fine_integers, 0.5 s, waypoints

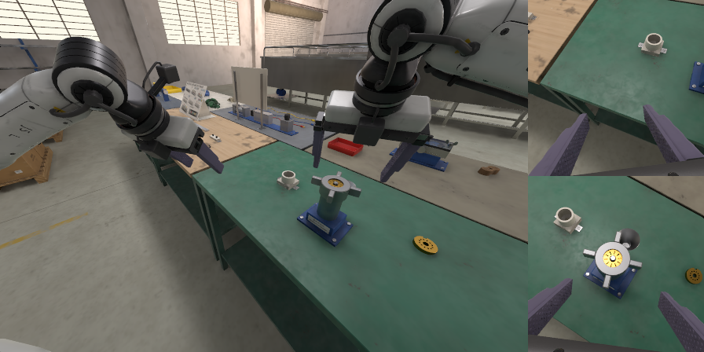R 526 -42 282, 42 -3 -91, -9 -100 0, 128. L 467 300 257, 59 0 -81, 0 -100 0, 81. Camera 153 29 487, 78 27 -57, 32 -95 0
52584,-4166,28233,30482,-1320,6754,12800,46750,30015,25663,-29857,-55,-9729,8099

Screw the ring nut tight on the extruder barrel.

done
